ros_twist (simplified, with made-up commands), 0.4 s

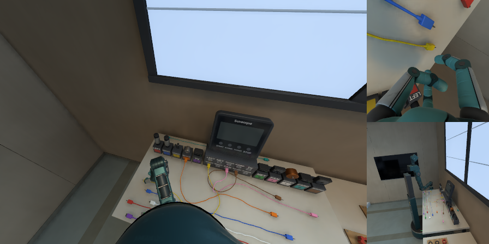R 432 145 65, 28 55 -79, 35 70 62, 37, tips 0 30 106, 22 13 152, -22 13 153. Base. Head -8 45. Camera 110 -12 848, 70 -10 -71, -14 -99 0

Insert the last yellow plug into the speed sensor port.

twist: {linear: {x: 0.000, y: 0.045, z: -0.014}, angular: {x: 0.00, y: 0.02, z: 0.23}}
gripper: {position: 0.037}
thumb: {thumb_x: 0.000, thumb_y: 0.000, thumb_z: 0.000}
index: {index_x: 0.000, index_y: 0.000, index_z: 0.000}
middle: {middle_x: 0.000, middle_y: 0.000, middle_z: 0.000}
cmd_vel: {linear: {x: 0.000, y: 0.000}, angular: {z: 0.000}}
head: {pan: 0.00, tilt: 0.00}
